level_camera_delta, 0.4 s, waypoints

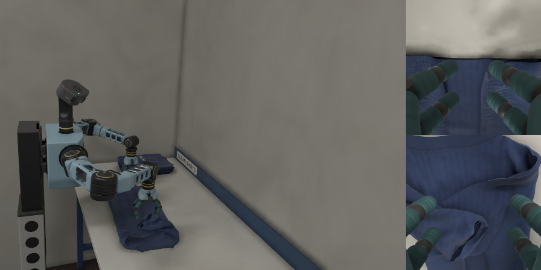R -186 815 1470, 0 100 0, -96 0 -28, 70, tips 18 -43 131, 19 43 131, -19 43 131, -19 -43 131. L -365 871 2013, 0 100 0, 93 0 37, 28, tips 18 22 131, 19 -22 131, -19 -22 131, -19 22 131. Base. Camera 1750, 2 27 96, 100 -9 0

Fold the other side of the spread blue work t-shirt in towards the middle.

R495510525500516500491t500505500i500495500m500495500r500506500 L500500500500500500501t500500500i500500500m500500500r500501500 B500500500
